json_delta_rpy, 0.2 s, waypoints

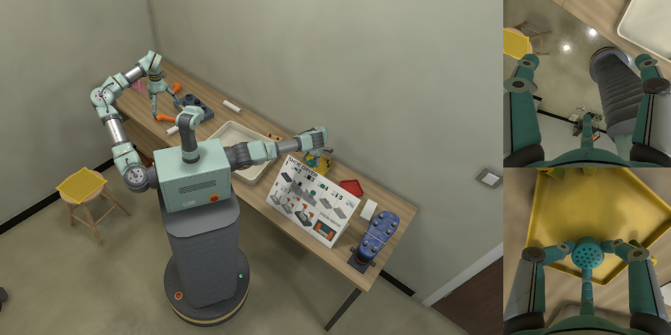R 240 -745 24, 0 0 -100, -55 84 0, 42, tips 0 -28 146, 25 16 146, -25 14 146. L 513 54 424, 0 0 -100, 0 -100 0, 142, tips 0 82 147, 71 -41 147, -71 -41 147. Base. Camera -836 91 1429, 61 -25 -75, -33 -94 5

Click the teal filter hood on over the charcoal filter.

{"right": {"position": {"x": -0.3, "y": -0.3, "z": 12.1}, "grip": 0.19, "thumb": {"thumb_x": 0.0, "thumb_y": 28.8, "thumb_z": -13.9}, "index": {"index_x": -35.1, "index_y": -23.0, "index_z": -23.1}, "middle": {"middle_x": 34.7, "middle_y": -20.1, "middle_z": -23.1}}, "left": {"position": {"x": 0.1, "y": -0.1, "z": 0.0}, "rotation": {"roll": 0.0, "pitch": 0.1, "yaw": 0.0}}, "base": {"forward": 0.1, "left": 0.1, "turn_left": 0.0}}
